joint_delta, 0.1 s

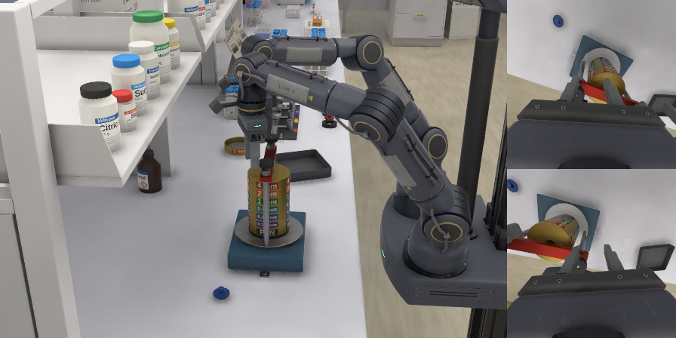R joints -34 43 -3 49 -15 98 12, 520 -8 283, 0 0 -100, 32 -95 0, 47. L joints -3 32 29 61 -33 99 46, 520 149 284, 0 0 -100, 33 -95 0, 47. Torso joints 534. Base. Camera 365 1584 937, 10 -90 -43, -99 -10 -1

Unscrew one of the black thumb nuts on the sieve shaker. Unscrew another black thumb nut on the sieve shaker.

R483484503535503488522501 L519465502547514489500501 B500500501
